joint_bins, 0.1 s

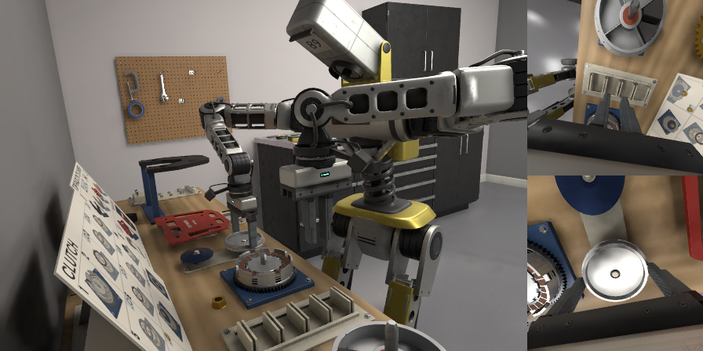R joints 99 52 -123 124 -100 65 -92, 342 -200 44, 0 0 -100, -25 -97 0, 110. L joints 104 41 -100 96 100 -88 -50, 468 180 191, 0 0 -100, 97 -25 0, 18. Torso joints 427. Base. Camera 881 531 416, -64 -74 -22, -75 66 -7

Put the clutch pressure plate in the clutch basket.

128 128 128 128 128 128 128 213 128 128 128 128 128 128 128 42 128 128 128 128
